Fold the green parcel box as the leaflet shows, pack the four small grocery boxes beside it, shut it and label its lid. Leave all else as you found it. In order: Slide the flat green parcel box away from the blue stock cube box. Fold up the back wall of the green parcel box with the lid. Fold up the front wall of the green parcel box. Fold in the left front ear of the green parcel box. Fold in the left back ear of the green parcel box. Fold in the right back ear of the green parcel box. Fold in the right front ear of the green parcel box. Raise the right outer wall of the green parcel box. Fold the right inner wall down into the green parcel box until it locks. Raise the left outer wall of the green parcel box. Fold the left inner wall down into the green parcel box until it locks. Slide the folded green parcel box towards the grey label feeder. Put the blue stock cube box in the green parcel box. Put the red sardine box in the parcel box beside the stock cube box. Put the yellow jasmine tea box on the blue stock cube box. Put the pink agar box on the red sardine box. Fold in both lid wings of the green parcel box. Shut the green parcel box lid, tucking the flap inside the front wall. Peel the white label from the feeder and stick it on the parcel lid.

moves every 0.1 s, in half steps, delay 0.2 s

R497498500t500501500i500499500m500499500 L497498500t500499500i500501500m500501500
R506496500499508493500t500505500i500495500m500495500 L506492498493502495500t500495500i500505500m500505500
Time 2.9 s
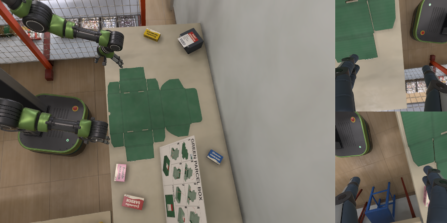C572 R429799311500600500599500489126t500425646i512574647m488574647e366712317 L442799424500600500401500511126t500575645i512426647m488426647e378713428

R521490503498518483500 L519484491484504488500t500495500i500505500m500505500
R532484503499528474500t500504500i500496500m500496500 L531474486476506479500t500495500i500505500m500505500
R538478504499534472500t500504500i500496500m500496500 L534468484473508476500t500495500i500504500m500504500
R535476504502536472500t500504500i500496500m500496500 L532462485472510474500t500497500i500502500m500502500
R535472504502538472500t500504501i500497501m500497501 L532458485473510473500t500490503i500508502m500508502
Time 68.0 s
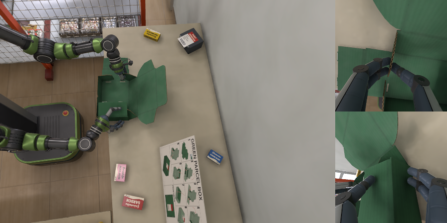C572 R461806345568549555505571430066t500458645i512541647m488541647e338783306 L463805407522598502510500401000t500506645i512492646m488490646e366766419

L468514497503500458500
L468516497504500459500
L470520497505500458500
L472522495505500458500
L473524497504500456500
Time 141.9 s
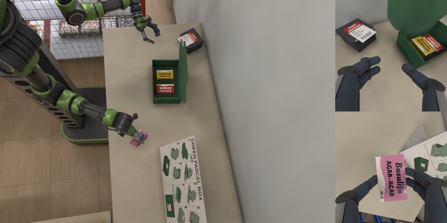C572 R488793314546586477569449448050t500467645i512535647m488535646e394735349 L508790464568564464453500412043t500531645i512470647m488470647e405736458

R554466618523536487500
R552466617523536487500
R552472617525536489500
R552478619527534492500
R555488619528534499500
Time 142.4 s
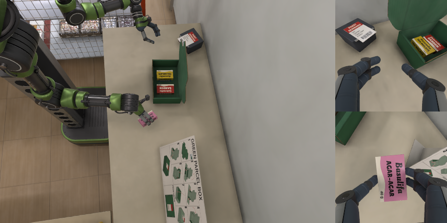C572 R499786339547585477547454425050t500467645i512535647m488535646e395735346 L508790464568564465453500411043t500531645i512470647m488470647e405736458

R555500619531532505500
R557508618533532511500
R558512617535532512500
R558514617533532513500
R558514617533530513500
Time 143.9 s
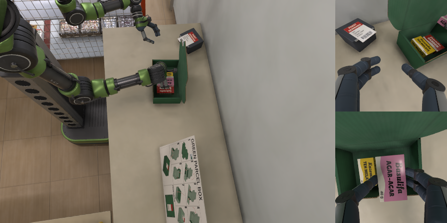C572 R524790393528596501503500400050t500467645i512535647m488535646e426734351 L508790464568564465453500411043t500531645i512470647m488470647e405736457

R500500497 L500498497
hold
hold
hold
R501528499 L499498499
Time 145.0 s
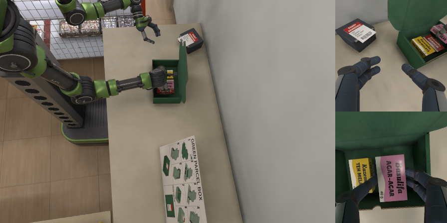C572 R525802393528596501503500400050t500467645i512535647m488535646e428733351 L509790464568564465453500411043t500531645i512470647m488470647e405736458

R497534500t500506499i500494499m500494499
R497522500t500502500i500498500m500498500
R499510499t500499500i500501500m500501500
Rt500498500i500502500m500502500
Rt500497500i500504500m500504500
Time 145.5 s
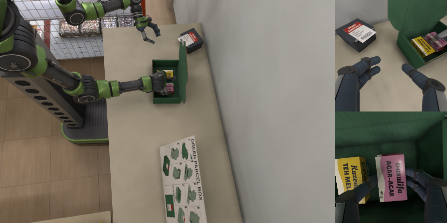C572 R525811393528596501503500400051t500467645i512535647m488535646e431732352 L509790464568564465453500411043t500531645i512470647m488470647e405736457

Rt500496500i500504500m500504500
Rt500494500i500504500m500504500
hold
hold
hold
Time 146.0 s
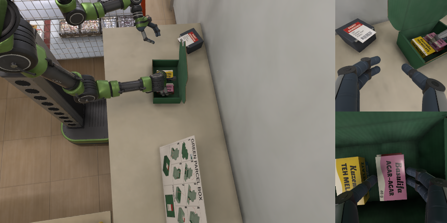C572 R525812392528596501503500400060t500462645i512539647m488539646e431732352 L509790464568564464453500411043t500531645i512470647m488470647e405736458

R497492500
R497462500
R497426500
R499398499
R499394499
R499424499
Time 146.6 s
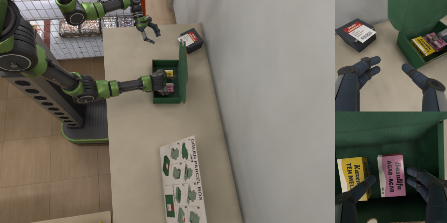C572 R525807393528596501503500400064t500459645i512540647m488540646e429733351 L509790464568564464453500411043t500531645i512470647m488470647e405736458

hold
R499488499
hold
hold
R494490500492488494500t500503500i500497500m500497500 L499506469501486507500m500501500
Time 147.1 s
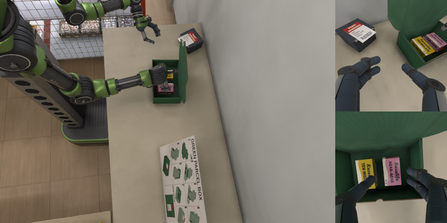C572 R525792393528596501503500400064t500459645i512540647m488540646e427733351 L509790464568564464453500411043t500531645i512470647m488470647e405736458

R492482499482476489500t500504500 L497512439503472513500t500496499i500503499m500503499
R489474499477468483500t500503500i500497500m500497500 L495518413504460520500t500498500i500502500m500502500
R489472499476466482500 L494518409504456520500t500497500i500503500m500503500
R489472499476464482500t500505500i500496500m500496500 L497518409504456520500t500501500i500501500m500500501
R489472499474464483500i500495500m500495500 L498520411504458520500t500501500m500499500
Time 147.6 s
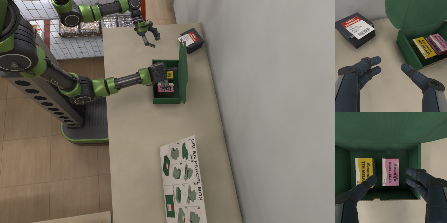C572 R525790392533594497513492401059t500462645i512538647m488538646e426734351 L509792456567569474465499406039t500528645i512472646m488472646e399736454

R489472499474464483500i500495500m500495500 L498520411504458520500m500499500
R489472499474466483500i500498500m500498500 L498518416504460520500
R489468499475466484500t500506499i500496499m500496499 L497510439502472511500
R487466498475466484500t500502500i500498500m500499500 L498504467500484506500
R489464496475464484500t500504500i500496500m500496500
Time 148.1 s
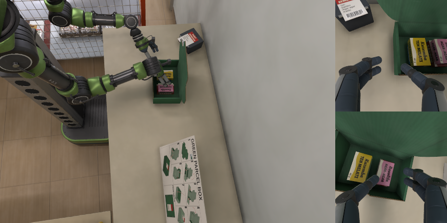C572 R523784392547588490536471411049t500466645i512533647m488533646e422734351 L509797438560580498496500400039t500529645i512473646m488472647e391736455

R489460496474464483500t500498500i500500501m500500501
R490458495473466484500t500498500i500501500
R489454496473466484500m500501500
R492452497473466484500
R495450497474464486500
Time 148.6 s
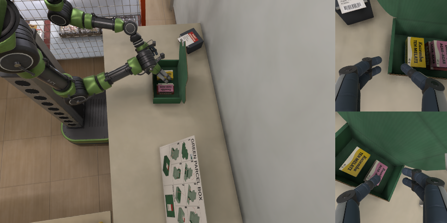C572 R521776391560579489552451431045t500469645i512531647m488531647e419735351 L509798434557582502504500400039t500529645i512473646m488472647e391736456

R499446501474464486500
R504444504474464486500
R511438509474464489500
R516436515472464490500
R522432518474464491500
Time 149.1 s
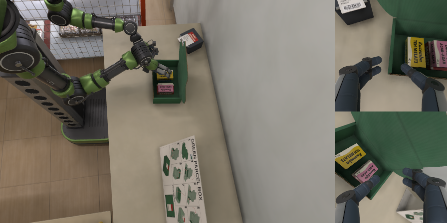C572 R521765391571570492561433457046t500468645i512532647m488531647e417735351 L509798434558582502503500400039t500529645i512473646m488472647e391736456

R523432520474464491500
R526430520474464491500
R522434518474466491500
R515452514482476495500
hold
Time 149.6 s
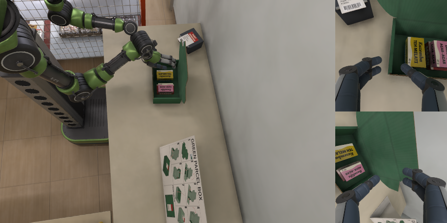C572 R526751395577563499563423489046t500468645i512532647m488531646e423734355 L509798434557582502503500400039t500529645i512473646m488472647e391736456

hold
hold
hold
R518502500500500503500t500502500i500498500m500498500 L506510500t500499500i500501500m500502499
R541504501500498506500t500510498i500492498m500492498 L515522502t500490498i500507499m500508498
R558506502499498508500t500502500i500498500m500498500 L521530503t500498500i500502500m500502500
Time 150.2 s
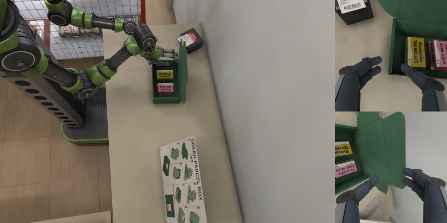C572 R528745397579562502562421502046t500468645i512532647m488531646e427733357 L509798434558582502503500400039t500529645i512473646m488472647e391736456

R561506502501500510500t500509498i500492499m500492499 L524532503t500489497i500509498m500509498
R558506502501500510500t500501501i500499501m500499501 L521532500t500502501i500499501m500499501
R551508503499500508500t500505500i500496500m500496500 L521530500i500498501m500498501
R537516502t500513496i500489497m500489497 L518530500
R524522500500500503500t500498501i500500501m500500501 L518526500
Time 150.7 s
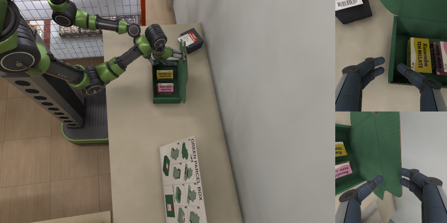C572 R539747398575566502566425502031t500476644i512525646m488524646e437729361 L513804434557582502503500400024t500521644i512479646m488479645e396736455

R510518499i500503501 L510518499
R501516499500500503500i500504502m500504502 L506508500
hold
Rt500504500i500499499m500498499 L500500500t500497500i500504500m500504500
Ri500497499 Lt500496500i500505500m500505500
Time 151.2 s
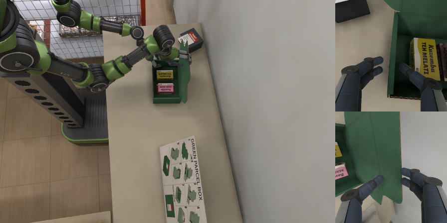C572 R545749398574568503568426502035t500475645i512528647m488528647e442727362 L516809434558582502503500400032t500525645i512476647m488476647e402736455

Rt500505500i500497499m500497499 Lt500496500i500505500m500505500
Rt500504500i500499499m500498499 Lt500496500i500505500m500505500
Rt500504500m500499499 Lt500496500i500505500m500505500
Rt500505500i500499500m500499500 Lt500496500i500505500m500505500
Rt500504500i500499500m500499500 Lt500496500i500505500m500505500
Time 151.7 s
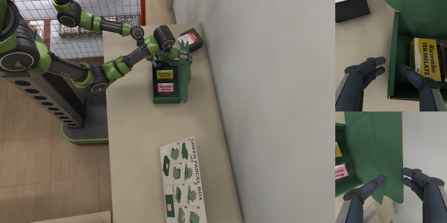C572 R545749398573568502568427502033t500480645i512531647m488530647e442727362 L516809435558582502503500400023t500521645i512481647m488481647e402736455

Rt500504500i500499500m500499500 Lt500496500i500505500m500505500
Rt500504500i500499500m500499500 Lt500496500i500505500m500505500
Rt500504500i500499500m500499500 Lt500496501i500505500m500505500
Rt500504500i500499500m500499500 Lt500501500i500506500m500505500
Rt500505500i500499500m500499500 Lt500499500i500501500m500501500
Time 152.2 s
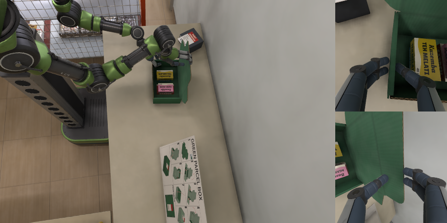C572 R545750398573568502568427502029t500487645i512532647m488532647e442727362 L516809435558582502503500400010t500515645i512488647m488488647e402736455

Rt500505500 Lt500490496i500507497m500507497
Rt500504500i500499500m500499500 Lt500480491i500514493m500514493
Rt500504498i500495499m500495499 Lt500475486i500519490m500519490
hold
Rt500501498 Li500519490
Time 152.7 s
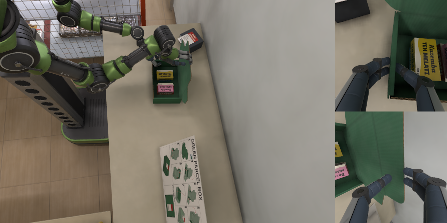C572 R545750398573568502568427502022t500493645i512533647m488533647e442727362 L516809435557582502503500400005t500513645i512491647m488491647e402736455

Lt500477488m500519491
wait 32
R496504498499500499500
R489508499501500486500
R480516499502500472500
R475526498501500462500
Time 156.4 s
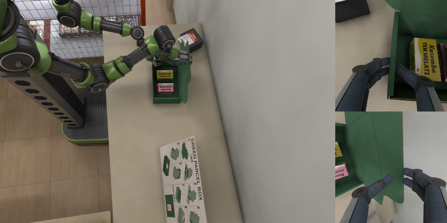C572 R545750398573568502568427502019t500495643i512531646m488531646e442727362 L516809435557582502504500400003t500512644i512492646m488491646e402736455

R476534497501500459500
R482540497500500457500
R486546496501500456500
R490550498500500457500
R493552498501498459500
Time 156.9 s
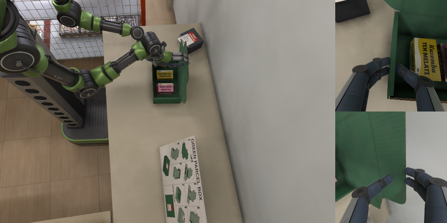C572 R542753398588547503547412501024t500495643i512537647m488537647e428732357 L516809435558582502504500400003t500512645i512492646m488491646e402736455

R497552497501498462500t500501500i500486499m500486499
R499552499501498465500t500502499i500483498m500483498
R500554497501500465500i500480498m500480498
R503558497499500466500t500503499i500477498m500476498
R506562498499500466500t500503499i500474498m500474498
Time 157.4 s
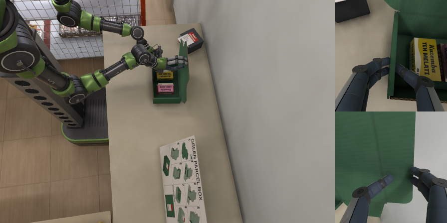C572 R543758398599515503515401500035t500496643i512548648m488548648e417735352 L516809435558582502504500400003t500512645i512492646m488491646e402736455

R507564496499500469500t500503499i500471498m500471498
R510568496499500469500t500502499i500468497m500467497
R512570495499500469500t500502499i500464497
R518552500501498467500t500502499m500474497
R520530504502498466500i500490498m500490498
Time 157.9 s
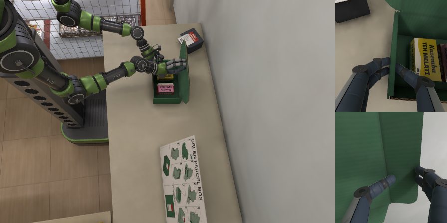C572 R545766398599486503486401500029t500500641i512547648m488547648e417735352 L516809435558582502504500400003t500512645i512492646m488491646e402736455

R505516503501498480500t500500499i500493499m500493499
R489494502501500501500t500500499i500494499m500494499
R475476498500500521500t500497499i500495499m500495499
R469466498499500533500t500498499i500496499m500496499
R467466499499498535500t500498500i500497500 Lt500478489i500520490m500520490
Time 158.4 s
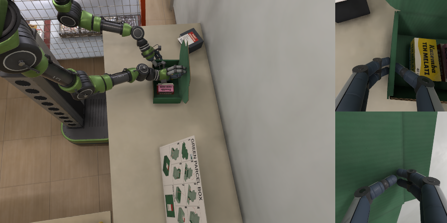C572 R548773398595469503469405499000t500502639i512518644m488518644e424733356 L517809435557582502503500400003t500512645i512492646m488491646e402736455

R472464501499498535500t500492503i500499501m500500501
R476466503499498535500t500482506i500504503m500504503
R480466502499500535500t500480506i500506503m500505503
R483468502499500535500t500483504i500508502m500507502
R484468500499500535500
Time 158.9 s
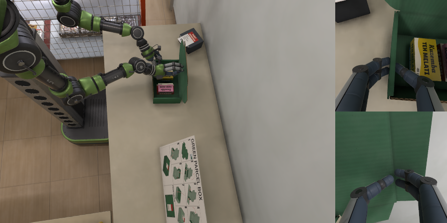C572 R543766398600493503493400500006t500493642i512516644m488516645e414735350 L516809435557582502504500400003t500512645i512492646m488492646e402736455

R486472499500498530500
Ri500501500
R494492500499500508500
hold
hold
